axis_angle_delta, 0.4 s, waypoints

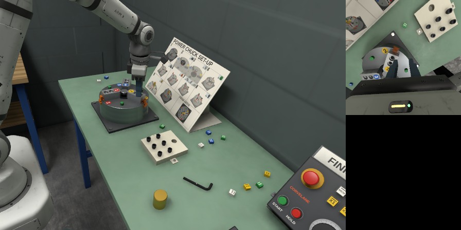R 562 109 1021, 1 0 -100, -60 -80 -1, 30. Base. Camera 146 -556 1474, 55 60 -58, 79 -61 12

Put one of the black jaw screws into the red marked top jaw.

position: -1.9 -7.4 -2.0; rotation: -0.01 0.01 1.00 45.2
